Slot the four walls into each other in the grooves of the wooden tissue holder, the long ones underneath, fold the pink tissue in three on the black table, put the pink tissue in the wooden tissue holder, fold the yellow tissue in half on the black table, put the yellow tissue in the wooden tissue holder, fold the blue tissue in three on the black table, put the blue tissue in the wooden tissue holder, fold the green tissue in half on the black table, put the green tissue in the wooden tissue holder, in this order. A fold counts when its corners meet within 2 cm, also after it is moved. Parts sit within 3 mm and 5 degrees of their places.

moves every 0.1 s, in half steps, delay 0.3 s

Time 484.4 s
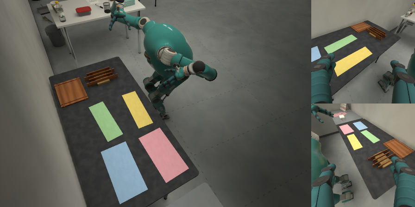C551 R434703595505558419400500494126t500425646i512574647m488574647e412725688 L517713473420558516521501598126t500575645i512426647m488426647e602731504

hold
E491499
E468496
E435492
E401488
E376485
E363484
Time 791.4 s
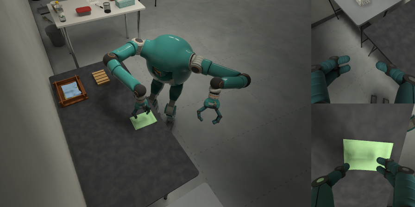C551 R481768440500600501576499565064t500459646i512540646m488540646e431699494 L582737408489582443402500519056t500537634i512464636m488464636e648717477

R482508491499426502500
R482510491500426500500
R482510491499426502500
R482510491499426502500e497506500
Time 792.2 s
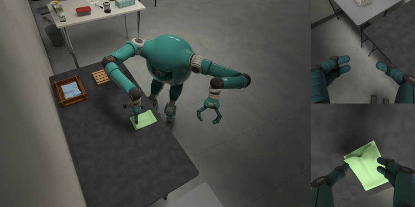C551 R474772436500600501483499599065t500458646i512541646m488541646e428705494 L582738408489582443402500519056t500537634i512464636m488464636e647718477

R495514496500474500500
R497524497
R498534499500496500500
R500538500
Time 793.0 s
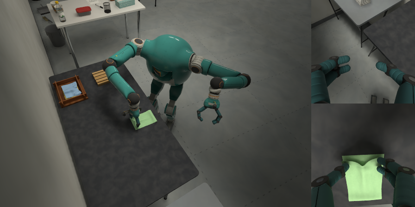C551 R471781434499600501453498588065t500458646i512541646m488541646e428711494 L582738408489582443402500519056t500537634i512464636m488464636e648718477

R502460501500504500500t500504500i500496500m500496500
R503458503500518500500t500505500i500495500m500495500
R506468505500534500500t500505500i500495500m500495500
R511480506500552500500t500505500i500495500m500495500
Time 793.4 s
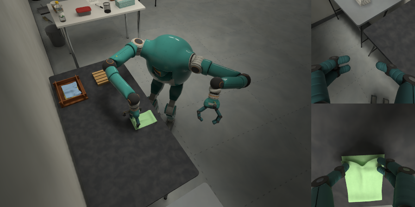C551 R471778434499600501454498589064t500459646i512540646m488540646e428709494 L582738408489582443402500519056t500537634i512464636m488464636e648718477

R513488506498566499500i500497500m500497500
R517492508500574497500t500509498i500493499m500493499
R517490508501578498500t500503500i500498500m500498500e507480501
R517490508501580498500t500499500
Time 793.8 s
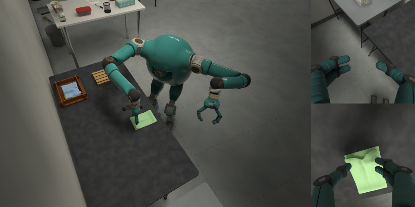C551 R473773436499600501488499599053t500465646i512535647m488535646e428706494 L582738408489582443402500519056t500537634i512464636m488464636e647718477

R517490508501580498500
R515492510501578498500
R517490508500576500500i500501500m500501500
R512490507500568500500
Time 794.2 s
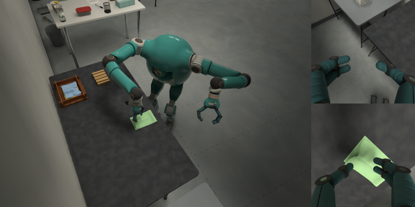C551 R477771437500600501545499590048t500467645i512532646m488532646e429702494 L582738408489582443402500519056t500537634i512464636m488464636e648717477

R511492506501556498500
R507494503500540497500
R506498502500526500500
R502500501500514500500
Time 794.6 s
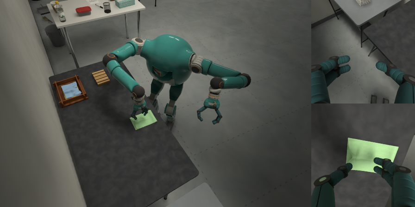C551 R480769439500600501582500558050t500466645i512533646m488533646e430699495 L582738408489582443402500519056t500537634i512464636m488464636e648717477

R502500501
hold
hold
hold
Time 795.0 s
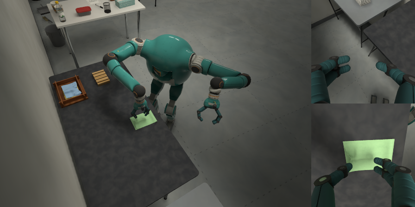C551 R480769439500600500588500547050t500466645i512533646m488533646e431699495 L582738408489582443402500519056t500537634i512464636m488464636e648717477

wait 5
R504510488
R508522473
R513532464
R514534463
R507530472
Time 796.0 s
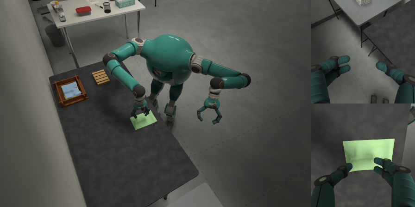C551 R481770438501600500588499547050t500466645i512533646m488533646e433701493 L582737408489582443402500519056t500537634i512464636m488464636e648717477

R499528482
R493526489
R491526492
R491524495501500498500
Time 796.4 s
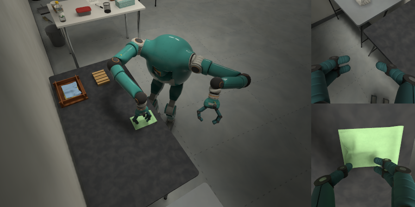C551 R483777431501600501588499547050t500466645i512533646m488533646e438706489 L582738408489582443402500519056t500537634i512464636m488464636e648717477

R493520497
R494512498
R498506499
R509506505
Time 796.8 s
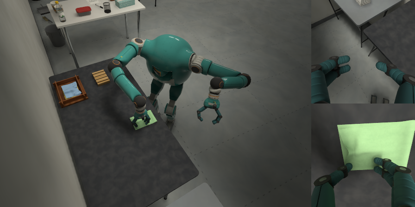C551 R481782430501600501588498547050t500466645i512533646m488533646e438709489 L582738408489582443402500519056t500537634i512464636m488464636e648717477

R521506512
R535506520500498500500
R546506526t500500501
R550506530501496498500i500501501
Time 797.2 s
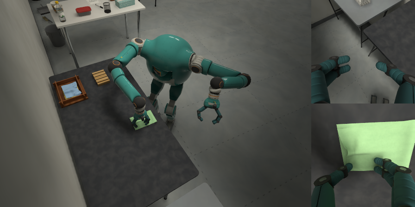C551 R482782430501600501588499547050t500466645i512533646m488533646e438709489 L582737408489582443402500519056t500537634i512464636m488464636e648717477

R551508529m500500501
R542508524t500502500
R532504518i500502501
R518488512501498498500t500503500i500503501
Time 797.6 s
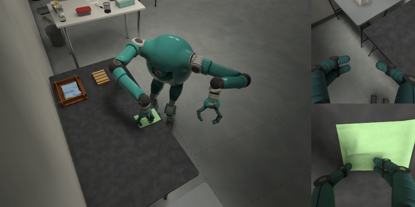C551 R491782435501600500587499549051t500464646i512532646m488533646e441707488 L582737408489582443402500519056t500537634i512464636m488464636e648717477

R509468508500498500500t500499500i500506500m500504499e505474504 Le502500501
R507448508497500503500i500504500
R513442516494500511500t500497500m500503500
R531458532488500524500i500500499m500501500
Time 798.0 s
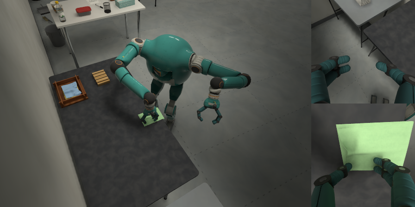C551 R497780438501600501587499549050t500466646i512533647m488533647e442705488 L582738408489582443402500519056t500537634i512464636m488464636e648717477

R547480550482500535500
R556492561477500541500
R558494565476502542500
R555498562478502544500
